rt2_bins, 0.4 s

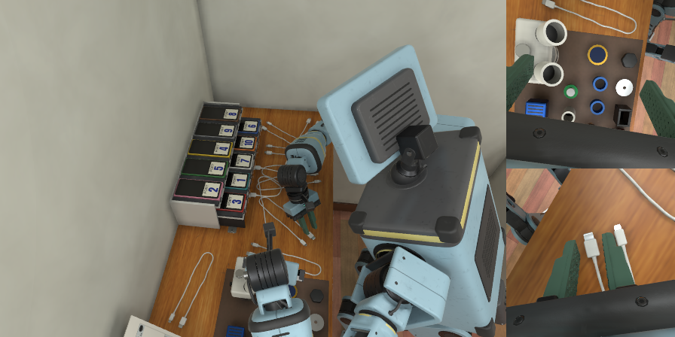R 338 71 54, -45 22 -86, 44 90 0, 25. L 336 335 278, 10 -39 -91, -97 -25 0, 110. Base. Camera 181 655 1125, 33 -53 -78, -88 -48 -5

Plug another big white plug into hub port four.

0 129 126 116 127 126 134 198 128 128 128 128 128 128 0 128 128 128
